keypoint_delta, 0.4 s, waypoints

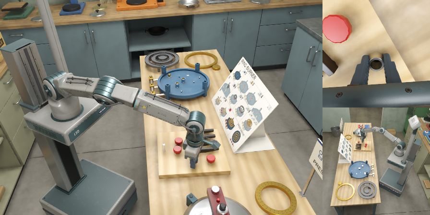R 96 878 762, 0 100 0, -42 0 -91, 23. Base. Camera 922, -3 60 80, 100 5 0

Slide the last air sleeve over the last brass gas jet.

R490460550491500479509500521
